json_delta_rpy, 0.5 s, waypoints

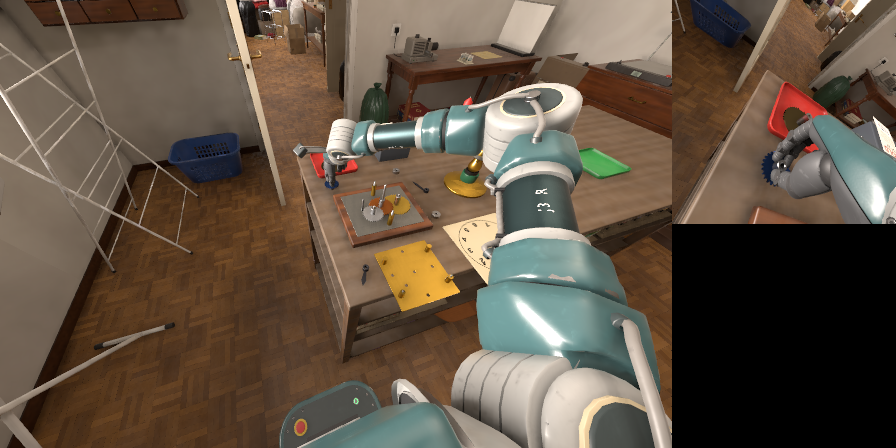R 669 -210 888, 0 0 -100, 98 -18 0, 8, tips 15 35 125, 24 58 125, 6 58 126, -9 40 61, -21 40 56. Base. Head -20 50. Camera 126 -30 1355, 60 -22 -77, -34 -94 0

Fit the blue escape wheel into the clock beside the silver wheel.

{"arm": {"position": {"x": -0.1, "y": -0.1, "z": 21.6}, "grip": 0.00, "thumb": {"thumb_x": 0.7, "thumb_y": 8.3, "thumb_z": -2.2}, "index": {"index_x": -1.0, "index_y": -4.0, "index_z": -2.0}, "middle": {"middle_x": 0.2, "middle_y": -6.0, "middle_z": -2.0}, "ring": {"ring_x": 0.1, "ring_y": 0.9, "ring_z": -3.7}, "little": {"little_x": -0.4, "little_y": 1.1, "little_z": -4.0}}}
